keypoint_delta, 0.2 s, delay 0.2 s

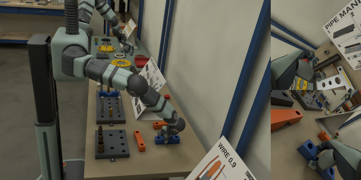R 222 794 961, 0 100 0, -17 0 99, 24, tips 12 20 104, 20 57 105, 5 57 105, -8 34 48. L -5 555 1617, 0 100 0, -83 0 -55, 37, tips 12 -14 104, 20 -65 105, 5 -64 105, -8 -34 55. Base. Camera 808, 4 46 89, 100 -8 0

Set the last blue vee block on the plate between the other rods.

R500484500497500515502500486t504530488i498485495m499484493r499502498 L500500500496500497504500502t500500500i500500500m500499500r500500499 B500500500
